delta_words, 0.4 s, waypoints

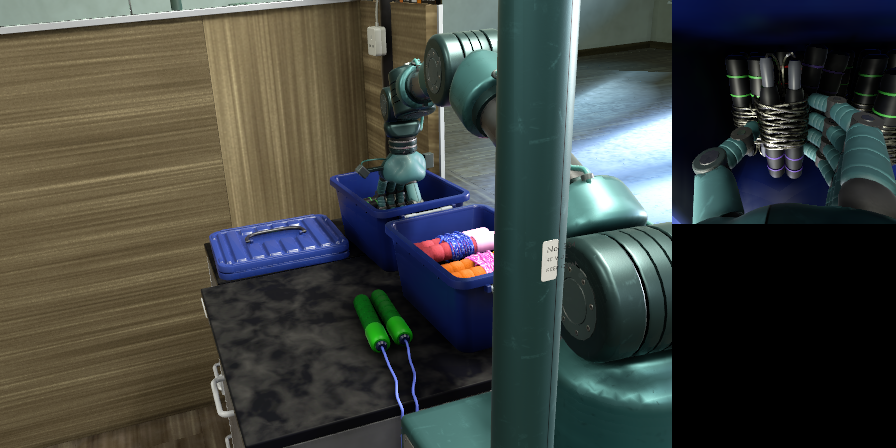R 116 513 1328, 0 100 0, -36 0 93, 52, tips 0 -36 144, 35 34 146, 12 34 146, -12 34 147, -35 30 146. Camera 1307, -3 37 93, 100 7 0

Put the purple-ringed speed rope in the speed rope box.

R down 1 tipaway 0 open 3t500498500i500501500m500501500r500501500l500502500
